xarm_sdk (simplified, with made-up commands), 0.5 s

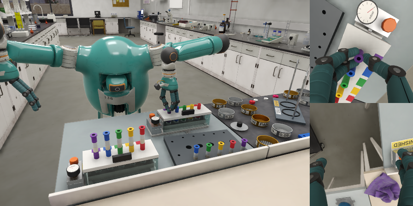R 553 -316 237, 1 0 -100, 0 100 0, 126, tips 0 -75 146, 12 74 147, -12 74 147. L 378 237 113, 5 1 -100, -85 -53 -5, 4, tips 0 10 145, 12 -12 146, -12 -11 146. Camera 1217 45 527, -90 14 -41, 15 99 1
right.set_servo_cartesian([553.0, -315.7, 237.3, 179.8, 0.4, -179.9])
right.set_gripper_position(850)
right.move_thumb(0.0, -74.9, 145.6)
right.move_index(11.5, 73.6, 146.7)
right.move_middle(-11.5, 73.6, 146.7)
left.set_servo_cartesian([377.8, 237.1, 113.0, -177.0, -1.0, -57.9])
left.set_gripper_position(25)
left.move_thumb(0.0, 9.5, 144.6)
left.move_index(11.5, -11.9, 145.7)
left.move_middle(-11.5, -10.7, 146.4)

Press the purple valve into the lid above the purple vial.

right.set_servo_cartesian([553.1, -315.7, 237.0, 179.8, 0.4, -179.9])
left.set_servo_cartesian([377.9, 238.0, 107.7, -177.0, -1.0, -57.9])
left.set_gripper_position(104)
left.move_thumb(0.0, 16.5, 144.9)
left.move_index(11.5, -18.5, 145.8)
left.move_middle(-11.5, -17.1, 146.5)
